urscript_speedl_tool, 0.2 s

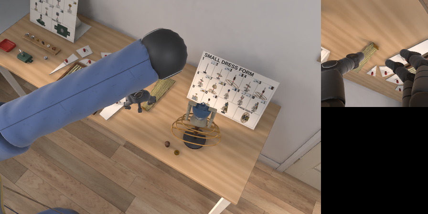R -97 1175 750, 6 95 29, -100 8 -5, 68, tips 0 -36 176, 15 71 178, -15 39 178. Base. Camera 2087, 0 85 53, 100 0 0

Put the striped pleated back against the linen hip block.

speedl(in_tool([-0.003, 0.057, 0.163, 0.27, 0.03, 0.55]), a=5)
rq_move(142)
set_thumb([0.000, 0.000, 0.000])
set_index([0.000, 0.000, 0.000])
set_middle([0.000, 0.000, 0.000])
set_base([0.000, 0.000, 0.00])
